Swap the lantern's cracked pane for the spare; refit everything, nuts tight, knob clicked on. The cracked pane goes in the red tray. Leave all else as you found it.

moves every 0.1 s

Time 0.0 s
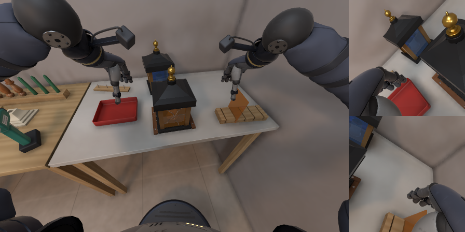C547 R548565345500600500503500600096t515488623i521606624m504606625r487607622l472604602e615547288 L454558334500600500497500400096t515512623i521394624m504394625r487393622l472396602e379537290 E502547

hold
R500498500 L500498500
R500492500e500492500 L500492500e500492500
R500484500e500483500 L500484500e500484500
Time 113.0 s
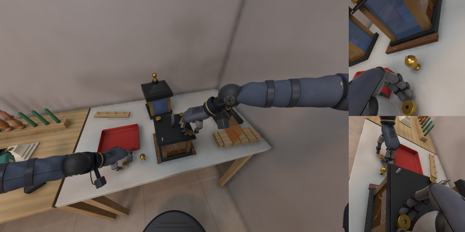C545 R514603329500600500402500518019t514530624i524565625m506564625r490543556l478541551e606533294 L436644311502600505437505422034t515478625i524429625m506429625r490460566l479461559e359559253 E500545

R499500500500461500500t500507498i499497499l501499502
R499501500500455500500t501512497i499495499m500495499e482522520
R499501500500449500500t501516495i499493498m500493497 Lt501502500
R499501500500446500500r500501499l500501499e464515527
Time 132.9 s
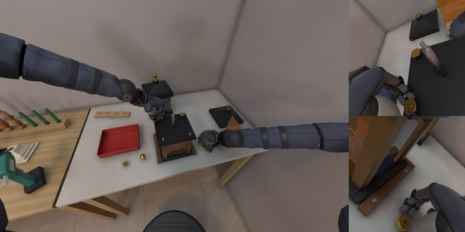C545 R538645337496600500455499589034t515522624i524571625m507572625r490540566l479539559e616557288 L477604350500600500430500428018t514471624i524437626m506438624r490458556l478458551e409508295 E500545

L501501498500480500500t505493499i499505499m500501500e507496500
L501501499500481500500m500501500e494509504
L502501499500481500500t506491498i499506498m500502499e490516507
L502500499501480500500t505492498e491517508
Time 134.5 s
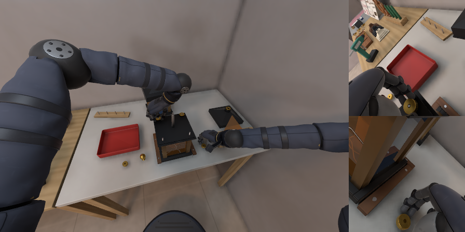C545 R538645337496600500455498589034t516523624i524571625m507572625r490540566l479539559e616557288 L477604350501600500600499508019t515471624i524436626m506437625r490457556l479458551e440527313 E500545

L500500501500464500500t501497500i499502500m500501500
L500500501500485500500t500501500i499500500m500500501
L500500501500497500500t500502500i500499500m500498500
Lt501503500i500497500m500497500
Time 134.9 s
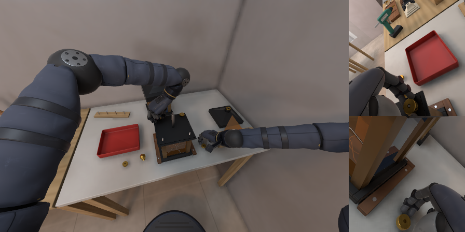C545 R538645337496600500455499589034t516523624i524571625m507572625r490540566l479539559e616557288 L477604350501600500592499539022t514472624i523435626m506436625r490457556l479458551e442531314 E500545

L500500500t501504500i500496500m500496500
Li500496500m500496500r500502503l500502502
Lr500501503l501503503
Lr500503504l500502505
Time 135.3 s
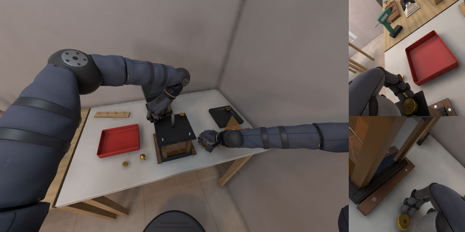C545 R538645337496600500455499589034t516523624i524571625m507572625r490540566l479539559e616557288 L477604350500600500592499539030t515476624i524430626m506431625r490458559l479460553e442531314 E500545

Lr500501505
L500500500500501500500l500500503
L500500500500517500500r500500504
L500500500500538500500l500500502
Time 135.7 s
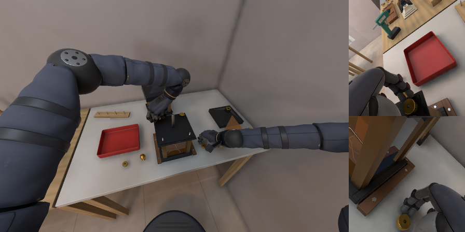C545 R538645337496600500455499589034t516523624i524571625m507572625r490540566l479539559e616557288 L477604350501600500595499530031t515476624i524430626m506431625r490460564l479461557e442530314 E500545

L500499499500550500500r500500502e485480493
Rt499500500 L499499499500552500500l500500502
L499500500500553500500e469490494
L500500500501553500500
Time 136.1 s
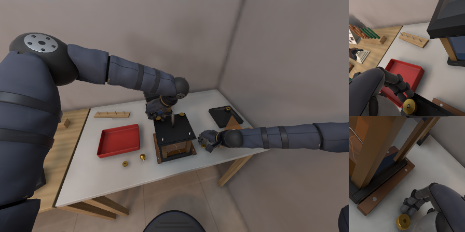C545 R538645337496600500455498589034t515523624i524571625m507572625r490540566l479539559e616557288 L477604350500600500590499456031t515476624i524430626m506431625r490460566l478461559e432523311 E500545

L500500500501552500500
L500499500500552500500
L500499499500552500500
L499500499500552500500e452502483
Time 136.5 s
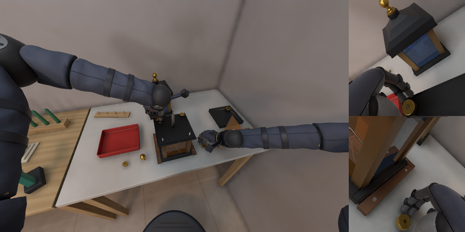C545 R538645337496600500455499589034t515523624i524571625m507572625r490540566l479539559e616557288 L478604350500600500533500406031t515476624i524430626m506431625r490460566l478461559e415522307 E500545

L499501500500552499500
L499500501500552499500e458507481
L499500501500546499500
L499499501500539499500
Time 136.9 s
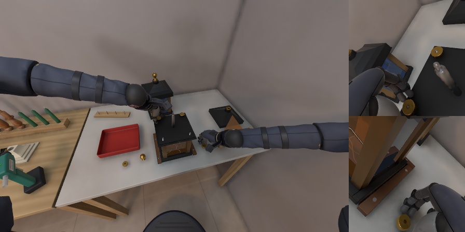C545 R538645337496600500455499589034t515523624i524571625m507572625r490540566l479539559e616557288 L478604350500600500461500408031t515476624i524430626m506431625r490460566l478461559e399524299 E500545

L500501500500535499500
L500500501500533499500
L499500502500531500500
L499499502500531500500
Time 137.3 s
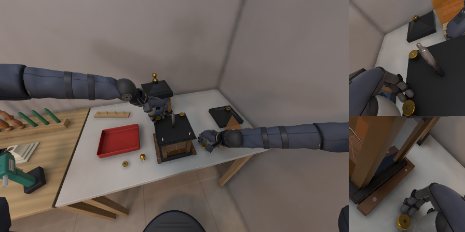C545 R538645337496600500455499589034t515523624i524571625m507572625r490540566l479539559e616557288 L477603350500600500422500437031t515476624i524430626m506431625r490460566l478461559e393529297 E500545

L499500500500533500500
L500500500500536500500
L500501500500538500500
L500501500500543500500
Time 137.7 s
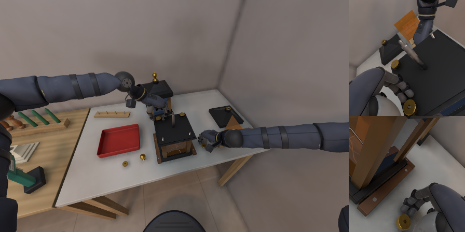C545 R538645337496600500455499589034t515523624i524571625m507572625r490540566l479539559e616557288 L477603350500600500401500483031t515476624i524430626m506431625r490460566l478461559e392542301 E500545

L500500500500549500500e526521520
L501500500500552499500
L501500500500553499500e543509523
L501501500500553500500
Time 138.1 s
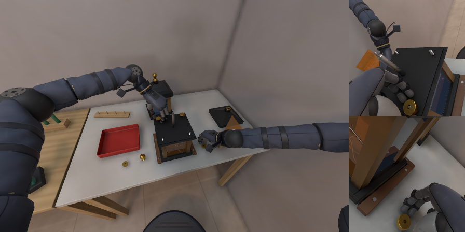C545 R538645337496600500455499589034t515523624i524571625m507572625r490540566l479539559e616557288 L477604350501600500416501554031t515476624i524430626m506431625r490460566l478461559e405550310 E500545

L500500500501553501500
L500500500501553501500e551499515
L500500500501553501500t500499500i500502500
L500500500501554502500t500495500i500506500m500504500
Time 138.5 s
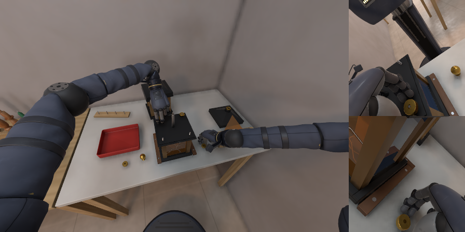C545 R538645337496600500455499589034t515523624i524571625m507572625r490540566l479539559e616557288 L477603350502600499478501597030t515476624i524430626m506431625r490460566l478461559e426551316 E500545

L500500500501553502500i500506500e540486504
L499499501501540502500t500495500m500504500e528479501
L499498501501519502500t500494499i500503499
Lt502480493i498511496m500508496r500500498l501500498
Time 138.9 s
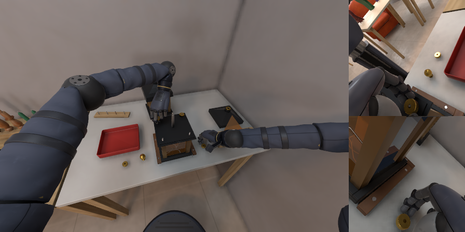C545 R538645337496600500455499589034t515523624i524571625m507572625r490540566l479539559e616557288 L477604350501600499532501595022t515472625i524435626m506435625r490460566l478461559e437546317 E500545

Lt503469487i498517494m500513494r500500497
Lt503472489i498515495m500510496l501500497
L500499499501486500500t504471488i498517494m500511496r500500497
L499499499501466500500t503473489r500500497l501500498
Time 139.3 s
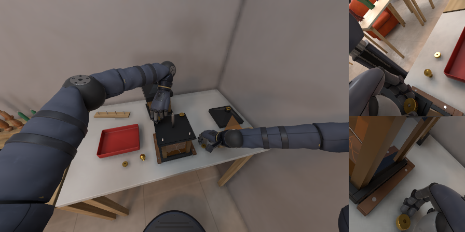C545 R538645337496600500455499589034t515523624i524571625m507572625r490540566l479539559e616557288 L477604350500600500526500597017t515469624i525437625m506437624r491460562l479461557e436546317 E500545

L499500499500452500500t502480493i497512496m499507497l500500498e469503497
L499500499500447500500t503482494i497510497m499506498r499500497l500500498
L500500499500447500500t503486496i498508498m499504499l500500498
L500500499500447499500t503490498i499506499m500502500r500499497l500499498e449497486
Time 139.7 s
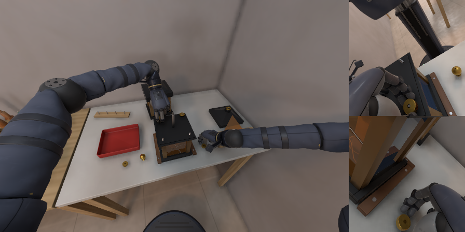C545 R538645337496600500455499589034t515522624i524571625m507572625r490540566l479539559e616557288 L477604350499600500455499589018t514470624i524437625m506437624r490460559l479461554e421548315 E500545

L500500499500447499500t503492498i499505499m500501500l500499498
L500500499500446499500t503494499i499504499m501500500r500499498e451490479
L500500499500446499500t503495499i499503499m500499500r499498499l500499499
L500500499500447499500t502496499r499499501l500499501e462482476
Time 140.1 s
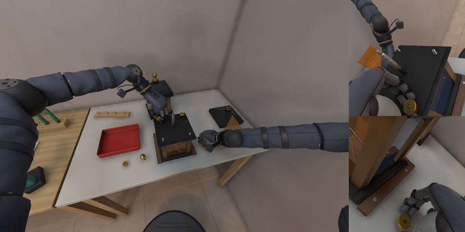C545 R538645337496600500455499589034t515522624i524571625m507572625r490540566l479539559e616557288 L477603350500600500408500540019t515471624i524437626m506437624r490459557l479460552e401543307 E500545

L500500499500450499500r500500502l500500502
L500500499501455500500t503492498i499504499m500501500e486467482
L501500499501459500500t503488497i499507498m500504499l501500500
L501500499501467499500t504483495i499509497m500506498r500499498l500499498
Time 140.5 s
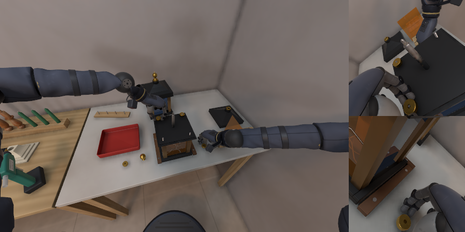C545 R538645337496600500455499589034t515522624i524571625m507572625r490540566l479539559e616557288 L477603350500600500406499465019t515471624i524437626m506437624r490458559l478459554e394530299 E500545

L501500499500475499500e516460493
L501500500500478500500
L502500500500479501500t504484496r500499499
L501500499501479501500t504485496i498508498m500504499e539457493
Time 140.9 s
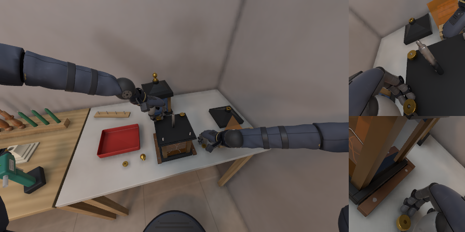C545 R538645337497600500455499589034t515522624i524571625m507572625r490540566l479539559e616557288 L477604350501600499424500435018t515471624i524438625m506438624r490457557l478458552e404513296 E500545

L501500499500480501500i498507498l500500499e530471495
L501500499500481500500t504486496m500503499e512490499
L501501499500481500500t504488497i499506498m500503499e497505503
L501500500500481500500t504490498m500502499e491513505
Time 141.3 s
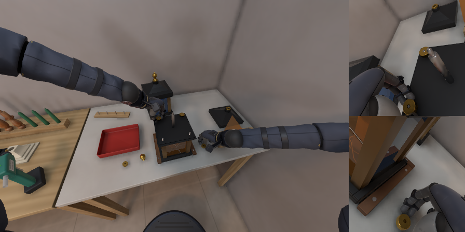C545 R538645337496600500455499589034t515522624i524571625m507572625r490540566l479539559e616557288 L477604350501600499446500416018t515471624i523437625m506437625r490457556l478458551e410507295 E500545

L501500500501481501500t504491498i499505499e491516507
L501500500501474501500m500502499l501500500e493522511
L501500500500460500500t503491498e500529518
L501500500500451500500t503492498m500501499e519523522
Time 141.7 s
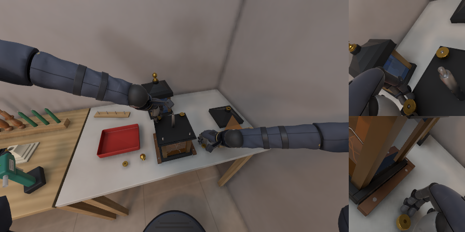C545 R538645337496600500455499589034t515522624i524571625m507572625r490540566l479539559e616557288 L477603350501600500485500401019t515471624i523437626m506437625r490457556l478458551e407516300 E500545

L501500500500448501500t503493499i500504499m500501500r500501501l500500501
L502500500500447501500t502494499l500501502e546500517
L502500500500446501500r500501502
L501500500500447501500m500501500e539517517
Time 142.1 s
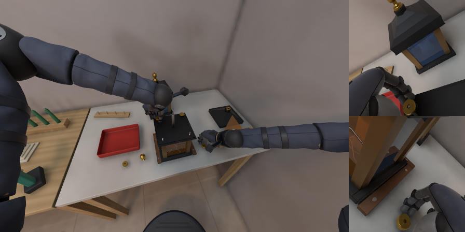C545 R538645337496600500455499589034t515522624i524571625m507572625r490540566l479539559e616557288 L477603350501600500558500419019t515471625i524437626m506436625r490458558l478459552e423518307 E500545

L501501500499447501500t502495499i499503499m500501500r500501502l501500502
L500501500499447501500t502496499m500501499r500501502
L501501500499447501500t502497499r500501503l501501502e533513508
L501501500499447500500i500502499l500501502
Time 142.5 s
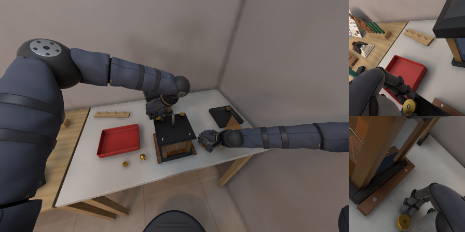C545 R538645337496600500455499589034t515522624i524571625m507572625r490540566l479539559e616557288 L477603350501600500599499483020t515471625i524437626m506436625r490459560l479460554e436526312 E500545

L501500500500447500500t502495499i500503499r500500502
L500500500499459500500t501498500i500502500m500501500r499500500e514515505
L500500500499480500500t500501500i499501500r500500499l500499499
Lt500502500i499499500m500499500
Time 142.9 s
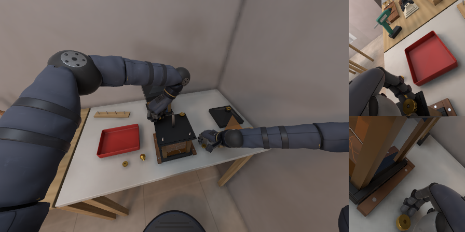C545 R538645337496600500455499589034t515522624i524571625m507572625r490540566l479539559e616557288 L477603350501600500592499539021t515472625i524436626m506435625r490459561l478460556e442531314 E500545

Lt500503500i500497500m500498500
L500500500500500500500t500504500i500496500m500496500
L500500500t500504500i500496500
Li500496500r500500501l500500501
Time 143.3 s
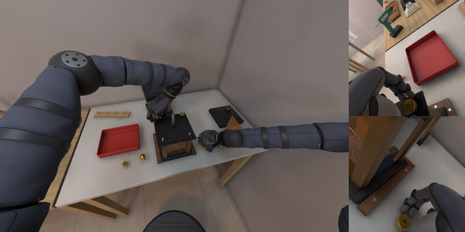C545 R538645337496600500455499589034t515522624i524571625m507572625r490540566l479539559e616557288 L477603350501600500592499539029t515476625i524432626m506432625r490459561l478459555e442531314 E500545

Lt500501500i500498500m500499500r500500502l500500502
Lm500499500r500500503
Ll500500502
L500499500500512500500r500500502
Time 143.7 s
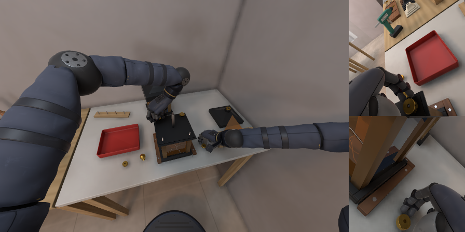C545 R538645337496600500455499589034t515522624i524571625m507572625r490540566l479539559e616557288 L477603350501600500592499539032t515477624i524430626m506431625r490459564l478459557e442531314 E500545

L500500500500532500500r500500502
L500500499500547500500l501501502
L499499499501552500500e479479492
L499499500501553500500
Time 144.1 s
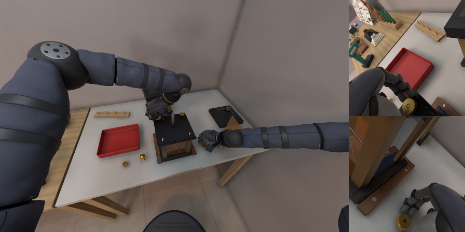C545 R538645337496600500455499589034t515522624i524571625m507572625r490540566l479539559e616557288 L477603350501600500599499490032t515477625i524430626m506430625r490459565l478460559e436525312 E500545

L500500500500553500500e465494494
L500500500500552500500
L499500500500552500500
L499500499500552500500
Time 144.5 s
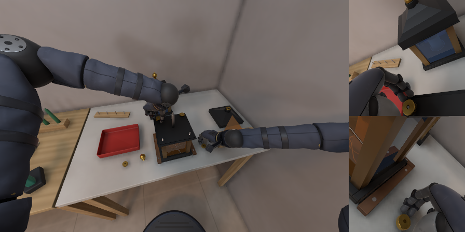C545 R538645337496600500455499589034t515522624i524571625m507572625r490540566l479539559e616557288 L477604350500600500556500417032t515477625i524430626m506430625r490459566l479461559e420523309 E500545

L500500499500552500500e454501484
L500500500500552499500
L499500500500553499500e458508481
L499500500500549499500
